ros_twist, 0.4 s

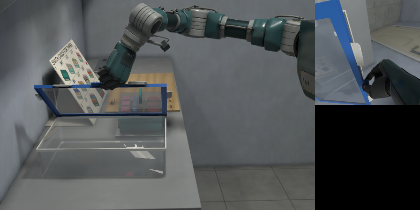R 668 -180 287, 59 -60 -54, 17 75 -64, 0, tips 16 42 124, 16 57 125, 7 45 64, -10 42 57, -22 41 52. Base. Camera 782 1049 644, -21 -92 -33, -97 22 -2

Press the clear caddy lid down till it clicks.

twist: {linear: {x: -0.019, y: -0.073, z: 0.073}, angular: {x: 0.24, y: -0.05, z: 0.02}}
gripper: {position: 0.000}
thumb: {thumb_x: 0.000, thumb_y: 0.000, thumb_z: 0.000}
index: {index_x: 0.000, index_y: 0.000, index_z: 0.000}
middle: {middle_x: 0.000, middle_y: 0.000, middle_z: 0.000}
ring: {ring_x: 0.000, ring_y: 0.000, ring_z: 0.000}
little: {little_x: 0.000, little_y: 0.000, little_z: 0.000}
cmd_vel: {linear: {x: 0.000, y: 0.000}, angular: {z: 0.000}}
